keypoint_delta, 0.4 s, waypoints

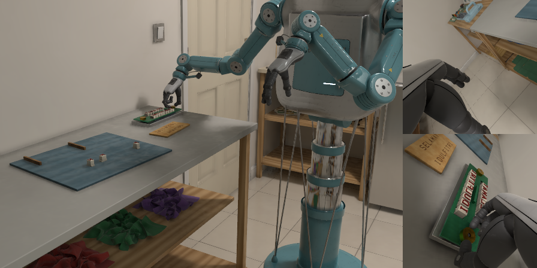R -133 530 2040, 1 100 0, -70 1 -72, 13, tips 17 27 106, 18 67 108, 6 44 71. L 219 300 1289, 0 100 0, 67 0 75, 96, tips 15 12 123, 21 -106 124, 4 -106 125. Base. Camera 1406, 0 31 95, 100 0 0

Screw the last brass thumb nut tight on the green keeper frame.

R500500500492500498505499499t501501500i500498500m500500504 L500500500 B500500500
